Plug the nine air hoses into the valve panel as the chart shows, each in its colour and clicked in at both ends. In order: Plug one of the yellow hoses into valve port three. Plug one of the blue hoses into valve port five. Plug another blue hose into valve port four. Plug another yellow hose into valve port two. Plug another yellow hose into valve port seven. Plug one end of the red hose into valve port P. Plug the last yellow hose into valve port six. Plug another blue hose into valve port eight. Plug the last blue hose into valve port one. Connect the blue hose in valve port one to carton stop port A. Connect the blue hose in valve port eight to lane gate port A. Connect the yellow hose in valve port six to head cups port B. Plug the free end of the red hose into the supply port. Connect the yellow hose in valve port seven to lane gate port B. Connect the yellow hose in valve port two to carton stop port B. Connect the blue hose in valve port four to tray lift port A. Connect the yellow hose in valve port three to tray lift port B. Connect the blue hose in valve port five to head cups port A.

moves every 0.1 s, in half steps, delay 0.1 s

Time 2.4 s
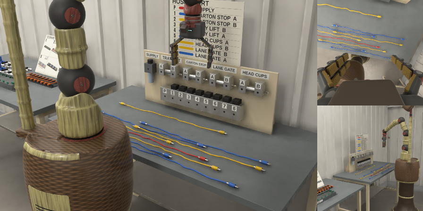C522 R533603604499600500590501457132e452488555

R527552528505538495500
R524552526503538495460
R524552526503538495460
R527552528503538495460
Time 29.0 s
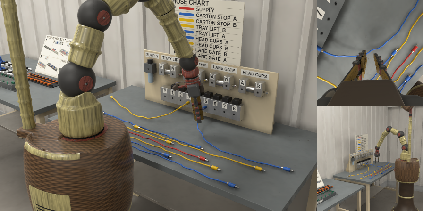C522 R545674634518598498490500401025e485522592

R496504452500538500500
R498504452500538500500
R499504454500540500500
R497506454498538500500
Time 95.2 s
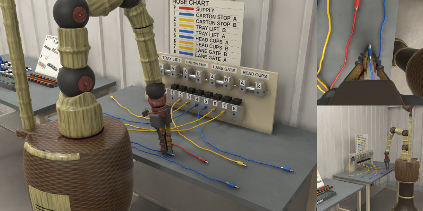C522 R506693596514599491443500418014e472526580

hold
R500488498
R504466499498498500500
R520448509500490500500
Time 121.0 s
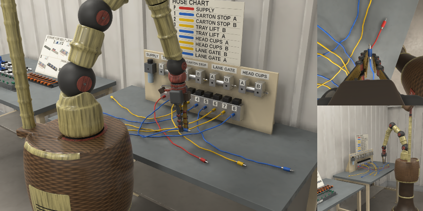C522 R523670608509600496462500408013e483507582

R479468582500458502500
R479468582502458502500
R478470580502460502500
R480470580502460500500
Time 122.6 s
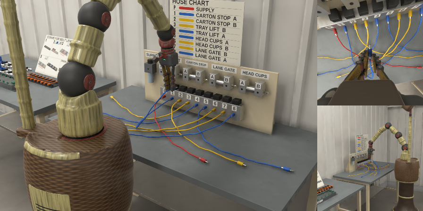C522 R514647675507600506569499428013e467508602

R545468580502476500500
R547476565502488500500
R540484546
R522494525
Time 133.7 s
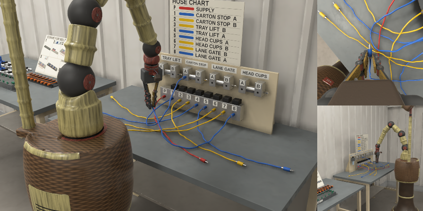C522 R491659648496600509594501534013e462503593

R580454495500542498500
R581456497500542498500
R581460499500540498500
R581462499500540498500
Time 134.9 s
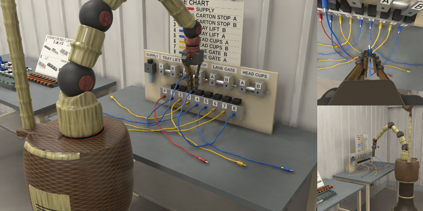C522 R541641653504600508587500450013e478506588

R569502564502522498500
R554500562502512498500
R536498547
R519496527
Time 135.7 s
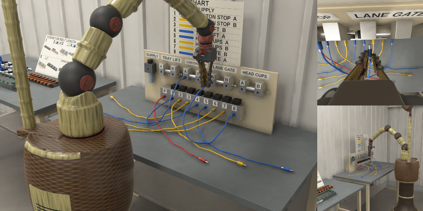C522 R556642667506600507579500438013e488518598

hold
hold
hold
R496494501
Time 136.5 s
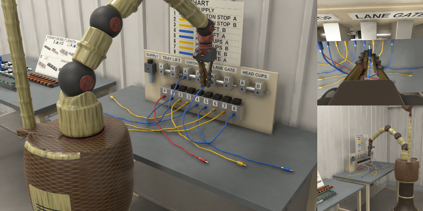C522 R556642667506600507579500439013e488518598

R503496504502498498500
R508494511
R511494517
R511496517502500500500
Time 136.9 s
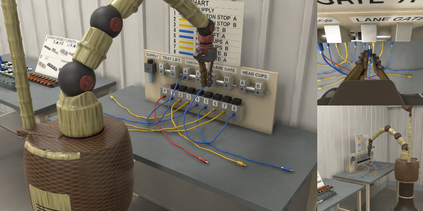C522 R558641669506599508579500439013e488519599

R508496513
R510492513
R510490515
R513490518
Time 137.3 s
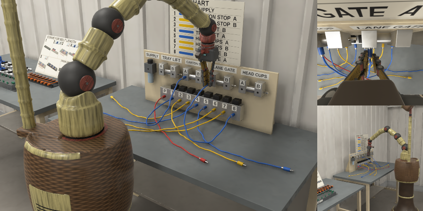C522 R559642671505600508580501439013e490521601

R513488518
R515488518
R515490518
R508490511
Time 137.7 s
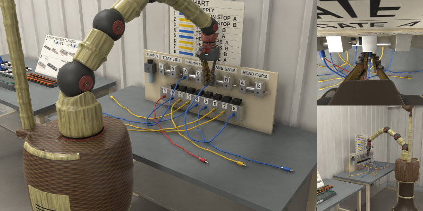C522 R561642673504600507580501439013e492524603

R503492504
R497494496
R495494495
hold
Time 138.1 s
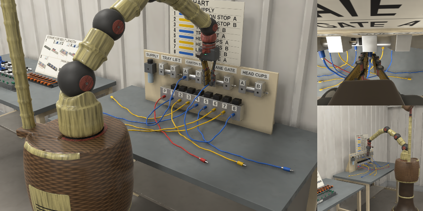C522 R561642673506599508580500440013e491524602

hold
hold
hold
R497492496500500500512
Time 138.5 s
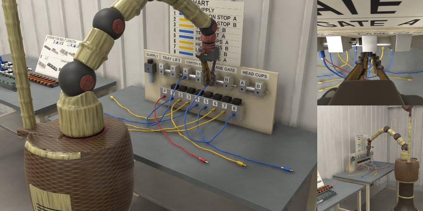C522 R561642673506599509580500439013e491522601

hold
hold
hold
hold
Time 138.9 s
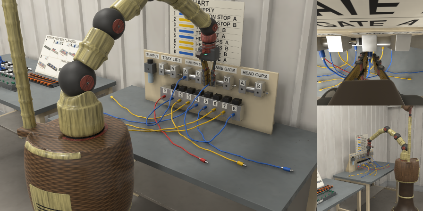C522 R561641673506599509580501440019e491522601

hold
R491490495
R481472483
R458460466
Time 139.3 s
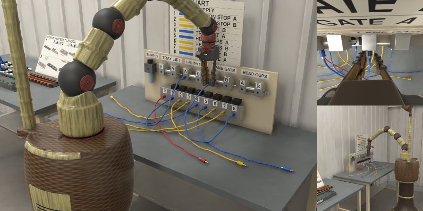C522 R560641672506599509580501439025e490522601

R428460455500496498500
R400474457500484500500
R382490474500472500500
R379506489498462502500
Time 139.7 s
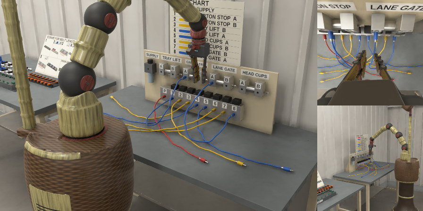C522 R545635664506599510583500445025e481511594

R376518499498458502500
R379522503498458502500
R377522503498458500500
R379524503498458500500
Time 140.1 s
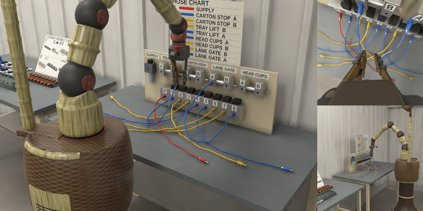C522 R521639664504599510595500470025e470504592

R379530503498458502500
R383538504498458502500
R386540506500456502500
R386542506500458502500
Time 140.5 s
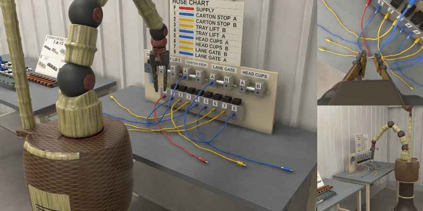C522 R498646665501600509600499499025e461502594

R385540504500458502500
R385542504500458502500
R388544506500458502500
R388546508500458502500
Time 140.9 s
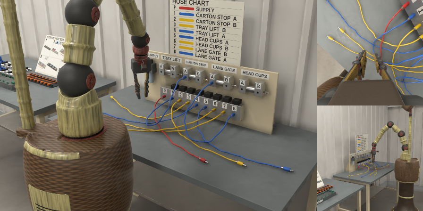C522 R475654666498600509596499528025e453504598

R388546506500458502500
R389546505500458502500
R389544505500458502500
R389544505500458502500
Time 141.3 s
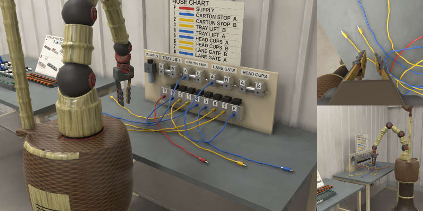C522 R452664668496600507584499554025e444507605

R388544506500458502500
R393546505500460502500
R400542508500468502500
R419538503500478502500
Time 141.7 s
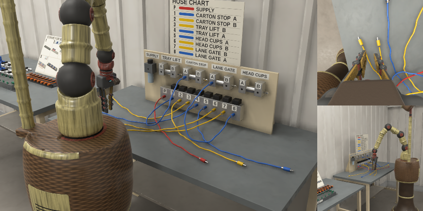C522 R430674670495600506565499576025e434513612

R444530503
R470518501
R490506502
hold
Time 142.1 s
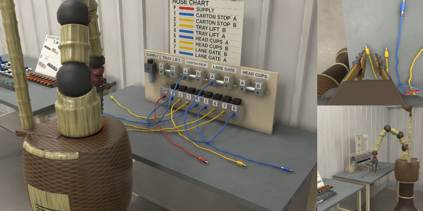C522 R419680670494600505560500580025e427518617

R502498498500500502500
hold
hold
hold
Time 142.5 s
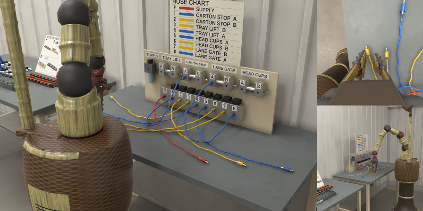C522 R419680670493600505560500580025e427518617

hold
R503496495
R505496495
hold
hold
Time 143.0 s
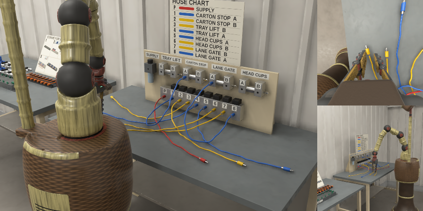C522 R420680670493600505560500580025e427518617

hold
R503506493500494500500
R504516489500488500500
R504530485500478500500
R504538487500472500500
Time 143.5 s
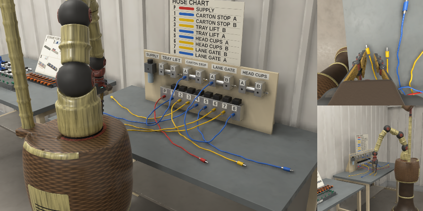C522 R420682669493600505557500582025e427520618

R502542489500472500500
R503538493502476500500
R501532496502486500500
R502526498
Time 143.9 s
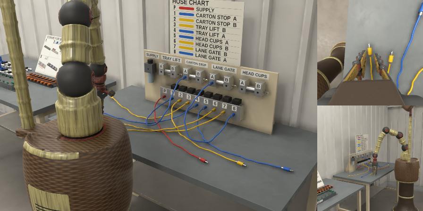C522 R421690668492600503541500591025e427526622

hold
R501504496
hold
R502502498500500502475
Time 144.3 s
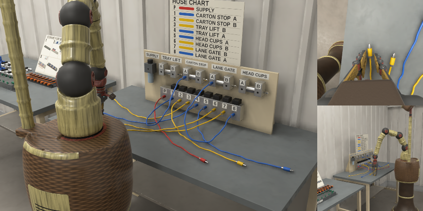C522 R421694668493600503539500592025e427528624

hold
hold
hold
hold
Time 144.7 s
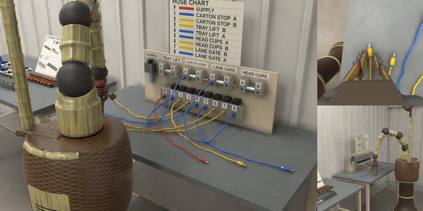C522 R421694668492600503539501592024e428529624

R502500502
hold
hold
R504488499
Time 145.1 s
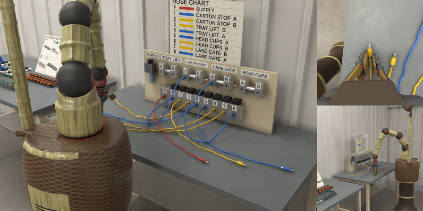C522 R421694667492600502539501592014e428529624

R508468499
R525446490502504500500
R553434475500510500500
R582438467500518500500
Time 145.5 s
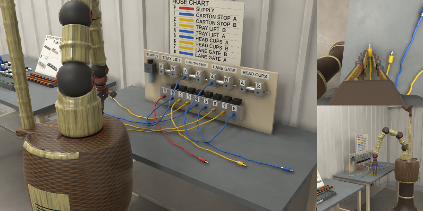C522 R423689667492600504539500592015e429525621

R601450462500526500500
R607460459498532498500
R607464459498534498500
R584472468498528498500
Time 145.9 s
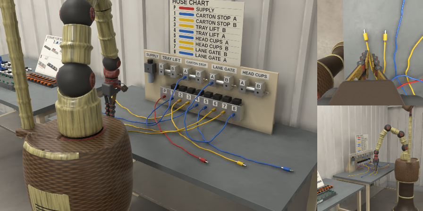C522 R441679660492600505554500584002e440516611

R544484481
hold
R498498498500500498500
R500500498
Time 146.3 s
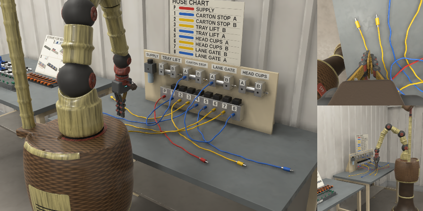C522 R452675657493600506564500577000e445513607

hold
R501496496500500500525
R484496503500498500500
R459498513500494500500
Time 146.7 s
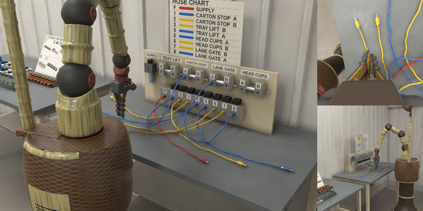C522 R451675657493600506564500577000e445513607

R429502523500488500500
R404504534500482500500
R396504537500480500500
R402506534502480502500
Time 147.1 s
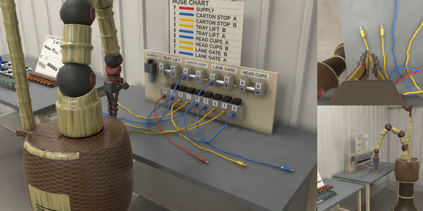C522 R439676661493600505558500582008e438514610

R427512524502486502500
R452514514500492502500
R477510506
hold
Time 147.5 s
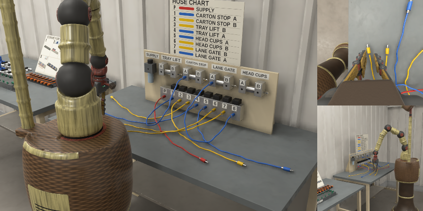C522 R423679667493600504549500587025e429517615

hold
hold
hold
R505508495502496500500
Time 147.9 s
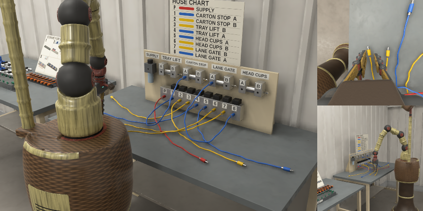C522 R422680667493600504549500587025e428518615

R509520491500492500500
R512536486500488500500
R512544488500484502500
R509546491500484502500
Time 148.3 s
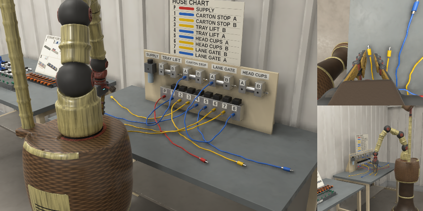C522 R423684666493600504545500589025e429521617

R505540495502488500500
R501530496
R501522496
hold
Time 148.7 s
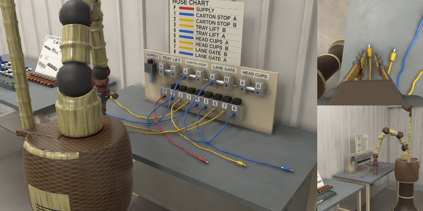C522 R424693665492600503537500593025e430527622

hold
R502502498500500500475
hold
hold
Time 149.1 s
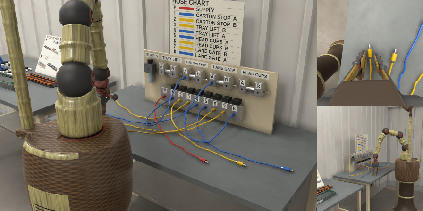C522 R424694665492600503537500593025e430528622

hold
hold
hold
hold
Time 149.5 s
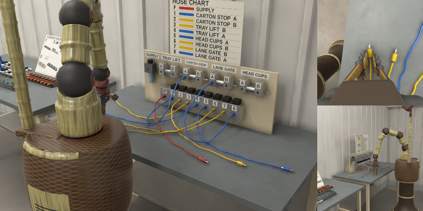C522 R424694665492600503537500593014e430528623

hold
R504490497
R508470497
R525448490500504502500
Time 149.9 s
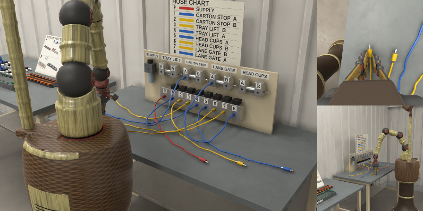C522 R424694665492600503537500593013e430528622

R553434477500510502500
R580436467500518500500
R597448462500526500500
R603460461498532498500
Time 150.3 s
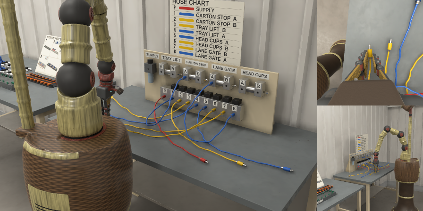C522 R433683662491600505543499590013e436519614

R605466461498534498500
R605464461498534498500
R605464461500534498500
R607462459500536498500
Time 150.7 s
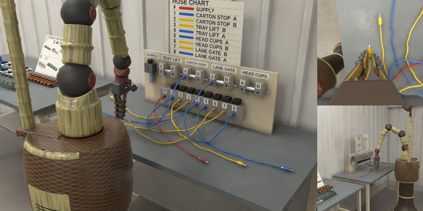C522 R451677656492600506560500580013e447513605

R607462459500536498500
R607462461498536498500
R607464461498536498500
R607464463498536498500
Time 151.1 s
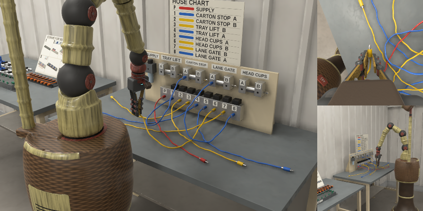C522 R475668647494599508579500561013e457508596

R607464461500534498500
R607464461500534498500
R607464461498536498500
R607462463498536498500
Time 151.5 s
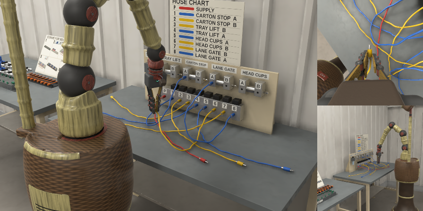C522 R496662640496599509591500541013e465505587

R607462463498536498500
R607464463500534498500
R607464463500534498500
R607466463498536498500
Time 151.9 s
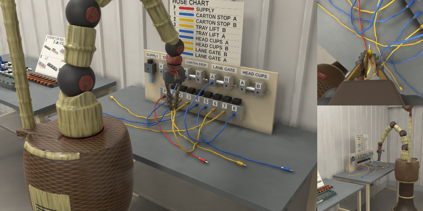C522 R517655633498599510598501517013e471504581

R608466465498536498500
R608468467498536498500
R606470465500536498500
R608468467500536498500
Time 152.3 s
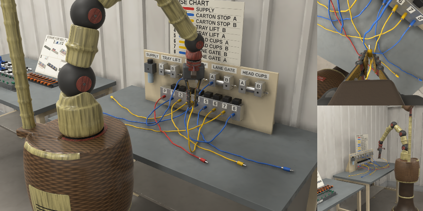C522 R539649626500600510600501493013e479505576

R606470467500534498500
R609472471499534496500
R609482473499534496500
R612488478500536498500
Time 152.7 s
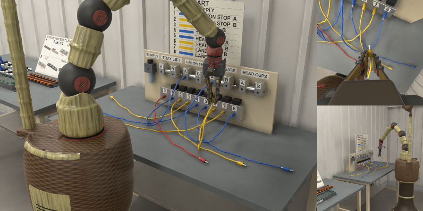C522 R561644619502600510595501469013e488508573

R611494484500536498500
R611494497500534498500
R607494513500528498500
R599492535500522498500
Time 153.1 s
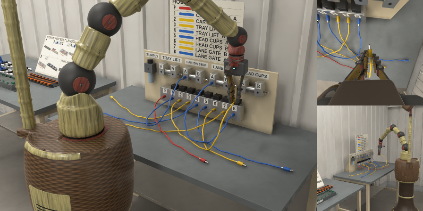C522 R584642616504600508585501447013e500517573

R580494554499512496500
R556496558
R534496547
R519494527502500498500
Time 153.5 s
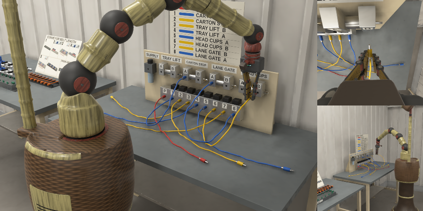C522 R601642625505600507579500439013e511529579

hold
hold
hold
hold
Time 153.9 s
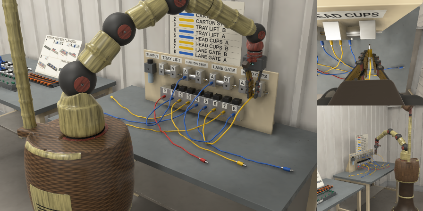C522 R604642629506600508579500439013e512532581

hold
hold
R494496501
hold
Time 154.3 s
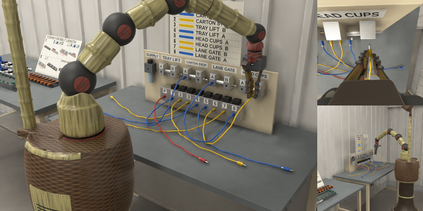C522 R604642629506600508579500439013e512532581

R494494499
R496494499
hold
hold
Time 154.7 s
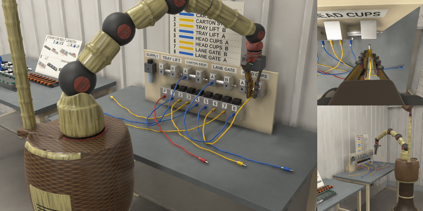C522 R604642629506600508579500439013e512532581

R503494508
R509494517502500500500
R511494520
R511496517
R510494513502502498500
